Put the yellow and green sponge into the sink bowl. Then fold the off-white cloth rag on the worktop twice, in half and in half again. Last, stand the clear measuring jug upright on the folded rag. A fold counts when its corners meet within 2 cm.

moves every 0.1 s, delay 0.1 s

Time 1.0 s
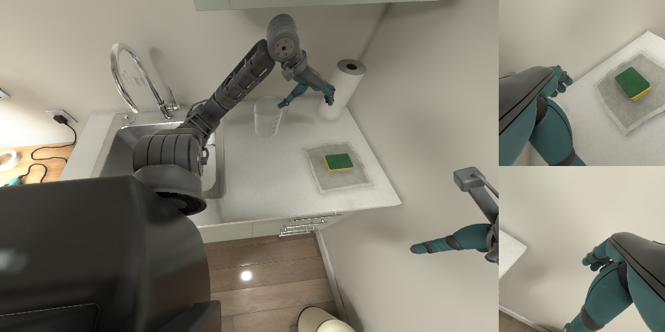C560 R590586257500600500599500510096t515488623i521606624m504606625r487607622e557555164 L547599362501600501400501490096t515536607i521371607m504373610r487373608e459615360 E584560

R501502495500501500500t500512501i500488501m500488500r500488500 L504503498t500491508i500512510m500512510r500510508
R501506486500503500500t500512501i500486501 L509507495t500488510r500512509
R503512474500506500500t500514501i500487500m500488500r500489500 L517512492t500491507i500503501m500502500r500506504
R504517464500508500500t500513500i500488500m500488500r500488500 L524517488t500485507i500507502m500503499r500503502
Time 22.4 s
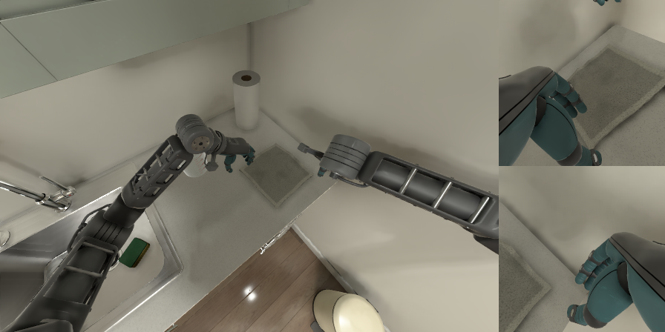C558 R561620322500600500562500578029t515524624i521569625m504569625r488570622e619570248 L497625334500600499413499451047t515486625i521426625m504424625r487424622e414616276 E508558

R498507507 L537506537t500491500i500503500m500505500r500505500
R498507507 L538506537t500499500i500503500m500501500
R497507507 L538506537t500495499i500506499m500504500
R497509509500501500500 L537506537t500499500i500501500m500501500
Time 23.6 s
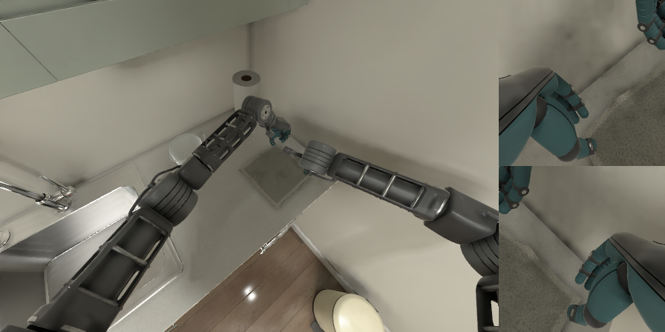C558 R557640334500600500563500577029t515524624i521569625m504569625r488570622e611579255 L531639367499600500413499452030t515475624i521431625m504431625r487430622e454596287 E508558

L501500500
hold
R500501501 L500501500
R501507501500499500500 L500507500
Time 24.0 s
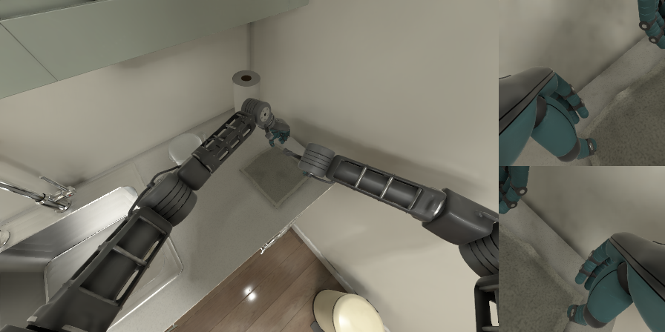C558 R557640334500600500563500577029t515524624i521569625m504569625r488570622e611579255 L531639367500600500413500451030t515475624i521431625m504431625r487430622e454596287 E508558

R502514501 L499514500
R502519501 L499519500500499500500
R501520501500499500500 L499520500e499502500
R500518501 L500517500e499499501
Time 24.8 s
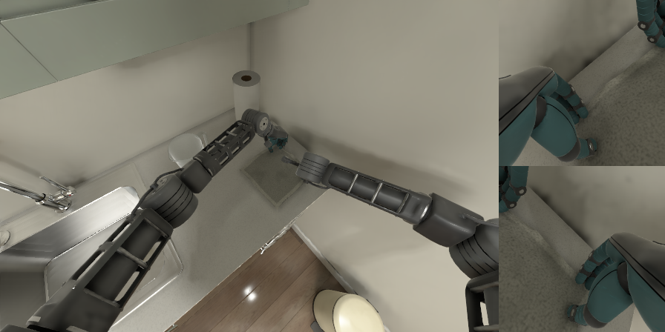C558 R558650334500600500562500578029t514524624i521569625m504569625r488570622e610583255 L531649367500600500413500451029t515475624i521431625m504431625r487430622e454597286 E508558

Rt501500500 Lt500500501
Rt501505500i500496500m500496500r500494500 Lt500496501i500503501m500504501r500505500
Rt501504500
Rt500504500i500496500m500496500r500494500 Lt500494500i500504500m500505500r500505500
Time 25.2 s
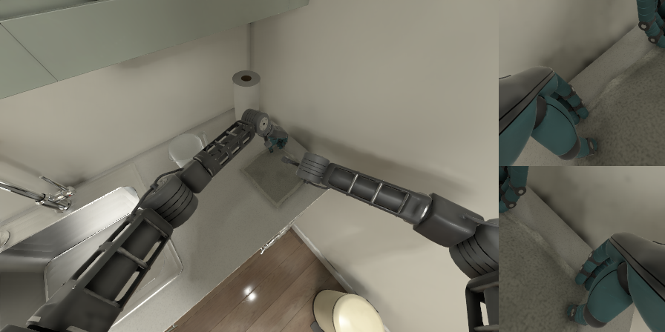C558 R558650335500600500562500578026t515526624i521567625m504567625r488567622e610583255 L531649368500600500413500451027t515474625i521433626m504433626r487433622e454597286 E508558

Rt500504500i500496500m500496500r500494500 Lt500493500i500507500m500506500r500505500
Ri500496500m500496500r500494500 Lt500493500m500506500r500505500
Rt500504500i500496500m500496500r500494500 Lt500494500i500506500m500505500r500505500
Rt500504500i500496500m500496500r500494500 Lt500493499i500507499m500506499r500505500
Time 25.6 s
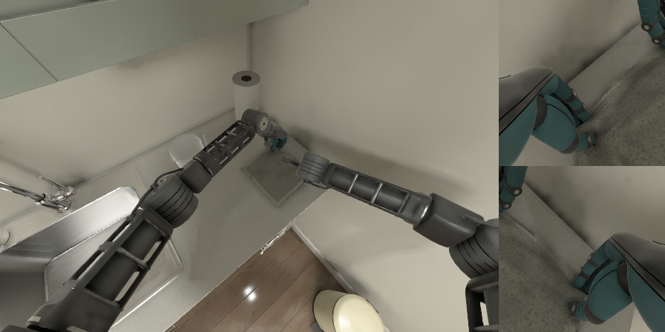C558 R558650335500600500562500578017t515530624i521562625m504562625r488559622e610583255 L531649368500600500413500451013t515467625i521439626m504440626r487439622e454597286 E508558

Rt500504500i500495500m500496500r500494500 Lt500493499i500507499m500506499r500505500
Rt500504500i500495500m500496500r500494500 Lt500494499i500506500m500505500r500505500
Rt500504500i500495500m500496500r500494499 Lt500494499i500505500m500504500r500506500
Rt500505500i500495500m500496500r500494499 Lt500497499i500506499m500505500r500506500
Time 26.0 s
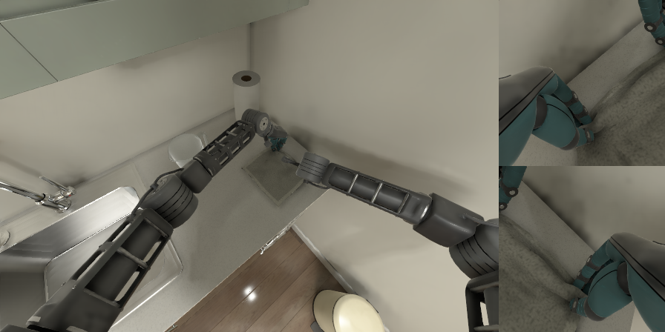C558 R558650335500600501562500578007t515534624i521557626m504557625r487551622e610583255 L531649368500600500413500451003t515463625i521445626m504445626r487446622e454597286 E508558

Rt500505500i500494500m500496500 Lt500498500i500506499m500506500r500506500
Rt500505500i500494499m500496500r500498500 Lt500498499i500502499m500506499r500505500
Rt500506500i500493499m500495500 Lt500495499i500503499m500502499
Rt500508499i500493498m500495500 Lt501483495i499509497m500505497
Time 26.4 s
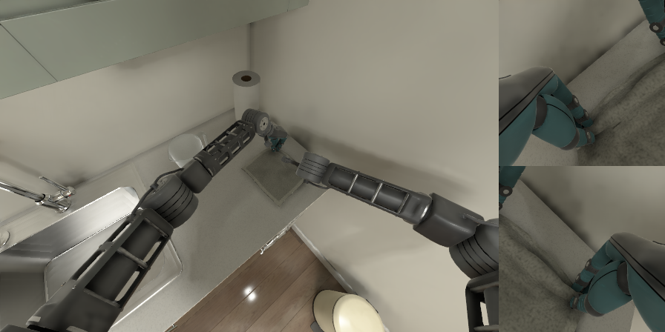C558 R558650335500600501562500578002t515536625i521553626m504553626r487547621e610583255 L531649368500600500413501451002t515466626i521449626m504449626r487452622e454597286 E508558

Rt500503499m500494499 Lt502472490i498513495m500507496
R500504498t501511497i499494498m500497498 Lt503465485i498518492m501510495
Rt502522492i498488495m500494496
Rt503532487i498483493m501492495
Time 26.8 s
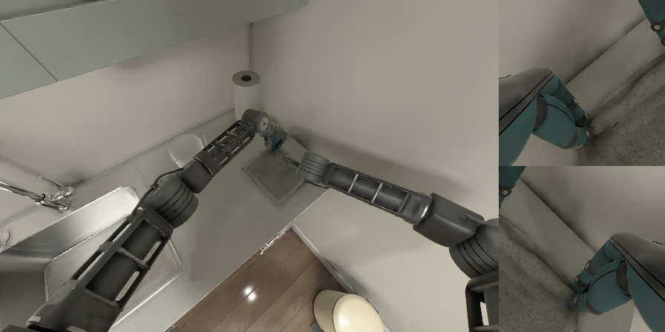C558 R558650335500600501562500578000t515537626i521552626m504552626r487547621e610583255 L531649368500600500413500451000t515464626i520449626m505449626r487453622e454597286 E508558

Rt504534484i498481491m501491495
Rt504533485
hold
hold
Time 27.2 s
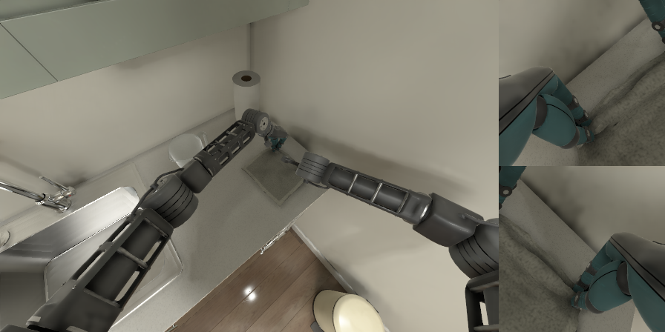C558 R558650335500600501562500578000t515538625i520553626m504551625r487547621e610583255 L531649368500600500413500451000t515464626i521449626m505449626r487453622e455597286 E508558

hold
R500495497 L498495498
R498485496 L497485496
R494476496t504532485 L495476495
R490470495 L492471494
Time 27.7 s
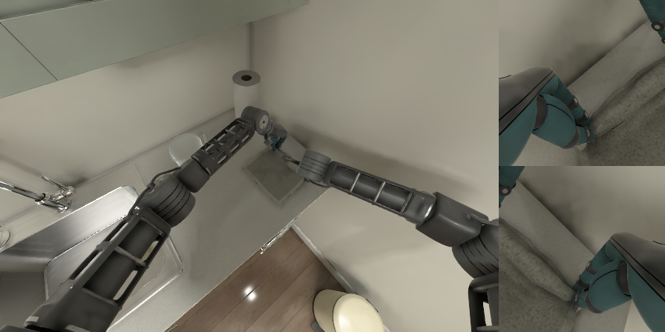C558 R549645334500600500562500579000t515539625i520553626m504551625r487547621e604581256 L522644367500600500413500450000t515464626i521449626m505449626r487453622e444598287 E508558

R484471490 L486471489
R478475484 L480476483
R472486478 L474487479
R469497476 L472497478
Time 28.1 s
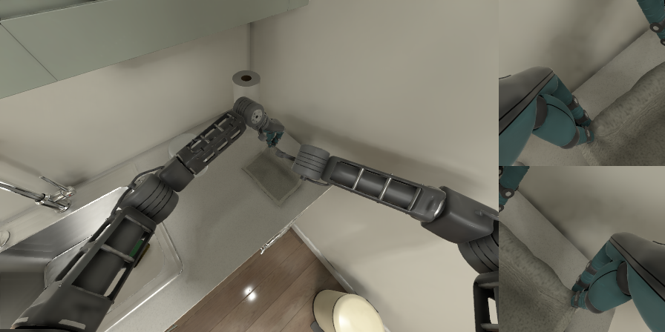C558 R548634327500600501562500578000t515539625i520553626m504551625r487547621e609577257 L522634360500600501413500451000t515464626i521449626m505449626r487453622e437600288 E508558

R470510476 L473509479
R474518478 L475517481e467514490
R479520482 L479520484e472512490
R482518485 L482518487
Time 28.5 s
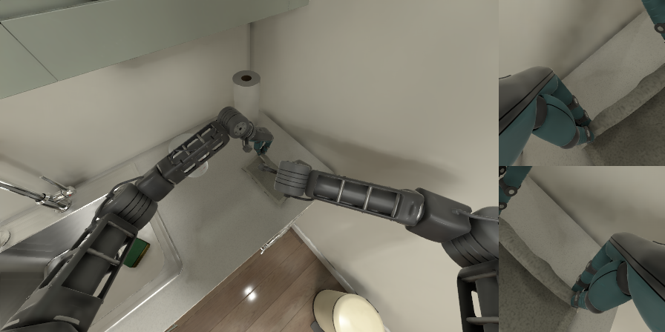C558 R537640318500600500562500578000t515539625i520553626m504551625r487547621e604581260 L511639352500600501413500451000t515464626i521449626m505449626r487453622e423606284 E508558

R486516488 L487516490
R490513490 L489513493
R494507495 L494507496
R498502499 L498502499
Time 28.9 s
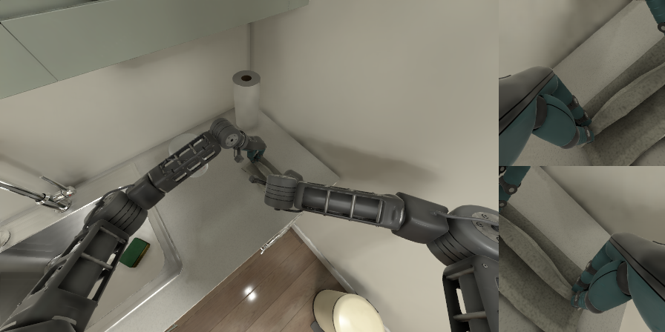C558 R533645314500600500562500578000t515539625i520553626m504551625r487547621e602583261 L507644349500600500413500451000t515464626i521449626m505449626r487453622e418609281 E508558

hold
hold
hold
Lr500499500
Rt503521491i500489495m501497497r500505501 Lt502478491i500509496m499502498r500493501
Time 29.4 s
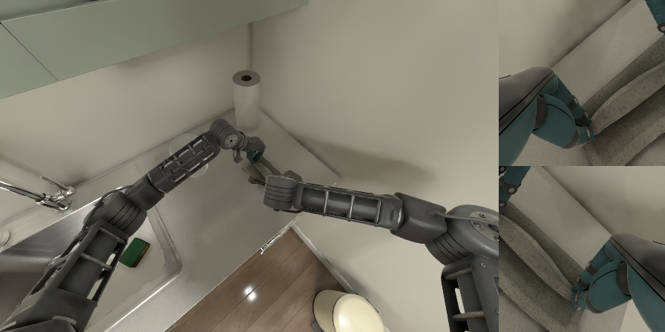C558 R532645314500600500562500578000t515539625i520553626m504551625r487547621e601584262 L507644349500600500413500451000t515464626i521449626m505449626r487453622e417610281 E508558

Rt501502497i501506500m500509499r499515501 Lt500500498i501490501m498487500r499483501
Rt500487499i501516500m500514499r500519501 Lt499516499i500480500m499482500r500476500
Rt500484500i501516499m500516500r501513500 Lt499520500i499480500m500484499r501483500
Rt500484501m500511501r501510499 Li499485498m500487499r501491499
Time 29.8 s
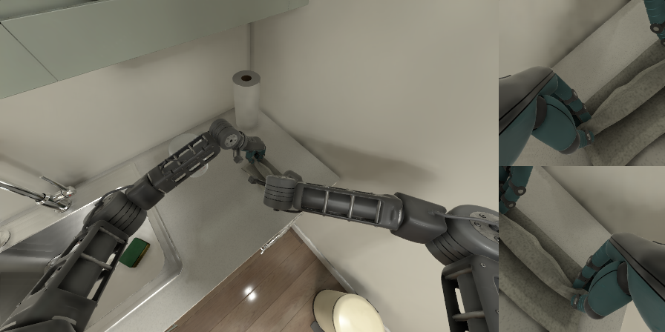C558 R533645314500600500562500578020t515530624i521566626m504565624r487565622e601584262 L507644349500600500413500451028t515475625i521431626m504433625r487431622e418610281 E508558

Rt500494501i500504500m500505501r500505499 Lt500507500i500494499m500493500r500494499
Rt500499500 Lt500501500r500496499
Ri500499500
Rm500499500
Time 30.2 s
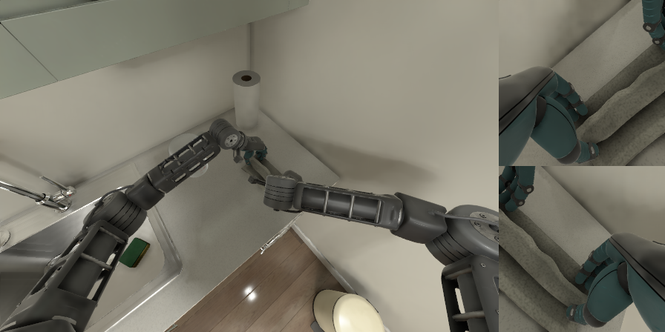C558 R533645314500600500562500578029t515524624i521569625m504569625r487570621e601584262 L507644349500600500413500451040t515481625i521425625m504426625r488425621e418610281 E508558

Li500501500
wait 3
R500498500 L500499500
R500490500 L500490500
R500481500 L500480500
R500473501500497500500 L499470500500499499500
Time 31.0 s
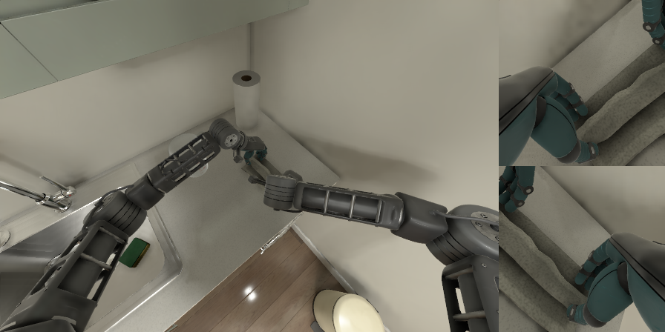C558 R532644314500600500562500578029t515524624i521569625m504569625r487570621e601583262 L507643349500600500413500451040t515481625i521426625m504426625r488425621e417609281 E508558

R500471500500493500500 L497466499500498499500
R500478500500488500500 L495468498500496500500
R500489499500485500500 L493473497500495500500
R501497500500487500500 L489472494501492499500
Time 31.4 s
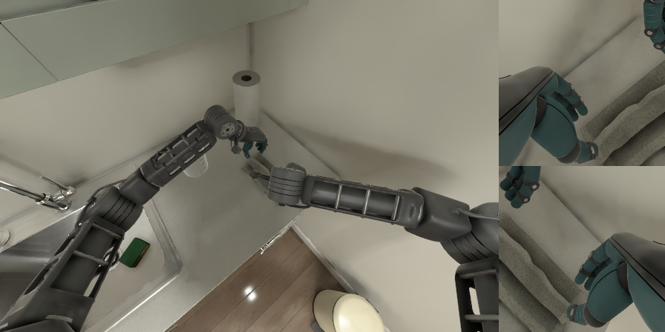C558 R532633314500600500552500585029t515524624i521569625m504569625r487570621e606577260 L505629348500600501415501447040t515481625i521426625m504426625r488425621e415604283 E508558

R500500500500489500500 L485468492502489498500
R500501500500487500500 L484469493502488499500
R500502500500484500500 L485473493502489499500
R501502500500482500500 L486479492502489499500
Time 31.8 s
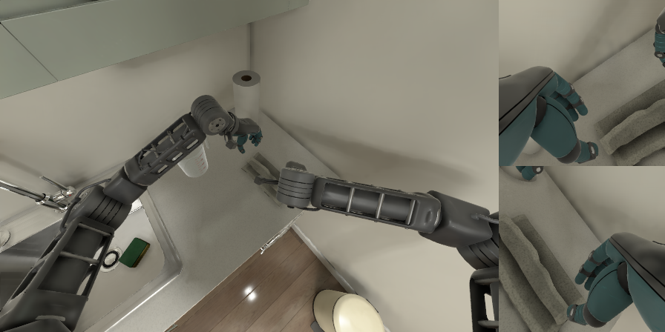C558 R532633314500600500537500593029t515524624i521569625m504569625r487570621e608576257 L500618346502600503423504437040t515481625i521426625m504426625r488425621e410602283 E508558

R501502500500482500500 L485483492502489498500
R500502500500481501500 L485486493502489498500
R501502500500481501500 L485488493501489499500e486495496
R501502500500482500500 L485490492501489499500
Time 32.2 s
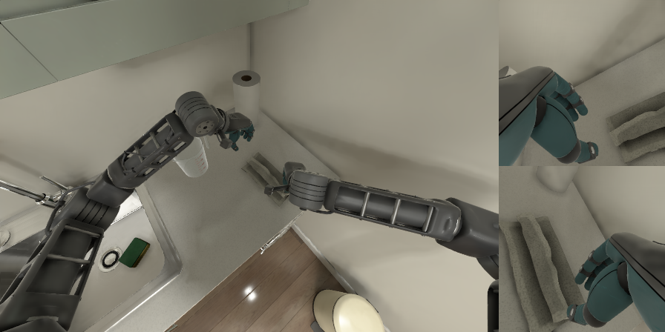C558 R533633314500600500508500600029t515524624i521569625m504569625r487570621e615575251 L493609342504600507436508424040t515481625i521426625m504426625r488425621e403601280 E508558

R500502501500482500500 L485491492502489499500
R500503501500481500500 L485494492502489499500
R501503500500481500500 L486494493502489499500
R501502500500482500500 L486495493502489499500
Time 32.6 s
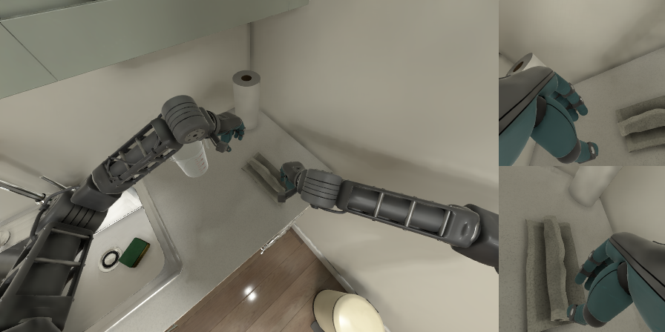C558 R533634315500600500484500599029t515524624i521569625m504569625r487570621e618575248 L488606339504599510447511416040t515481625i521426625m504426625r488425621e399600279 E508558

R501501500500482500500 L485496493502488499500
R500502500499481500500 L485497492501489499500
R500503500499481500500 L486496492501489498500
R501502501500483500500 L486496493502490498500
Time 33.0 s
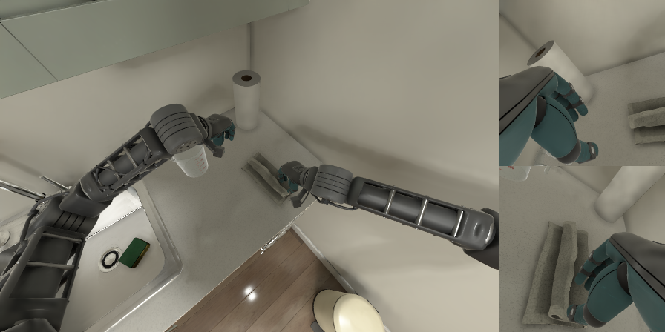C558 R533635314500600500455500589029t515524624i521569625m504569625r487570621e621574245 L481604336504599514464514408040t515481625i521426625m504426625r488425621e393600275 E508558

R501502500500484501500 L487497494502490499500
R500502500500487500500 L490498495501492500500
R500501500500491500500 L494498496501495500500
hold
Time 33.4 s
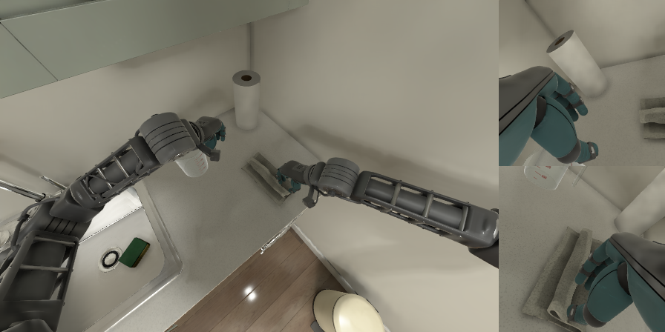C558 R533636315500600500437500578029t515524624i521569625m504569625r487570621e622574244 L476603334504599517476517404040t515481625i521426625m504426625r488425621e391600274 E508558

L499500500500499500500
R500500500500500500500
L500500500
R500500502
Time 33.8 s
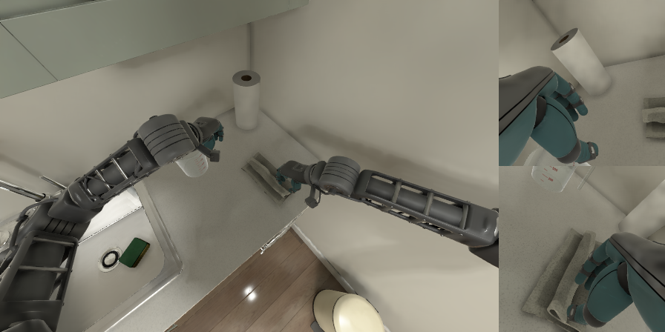C558 R533636315500600500436500577029t515524624i521569625m504569625r487570621e622574244 L476602334504598517478518404040t515481625i521426625m504426625r488425621e391600274 E508558

R497502509500502500500
R494503518500505500500
R490505530500509500500
R488506540500512500500
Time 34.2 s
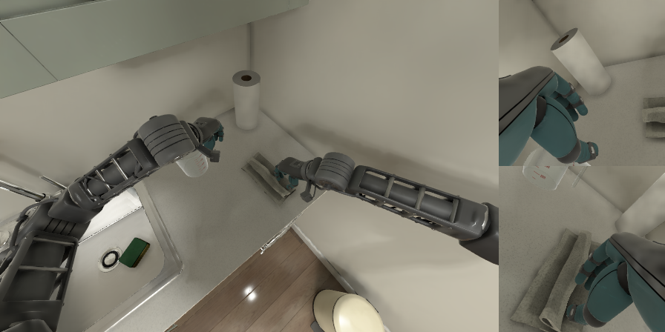C558 R532637320500600500439500580029t515524624i521569625m504569625r487570621e620574246 L476603333504598517478518404040t515481625i521426625m504426625r488425621e391600274 E508558

R486509542500513500500
R487513537500512500500
R492519523501507500500
R496521508501503500500
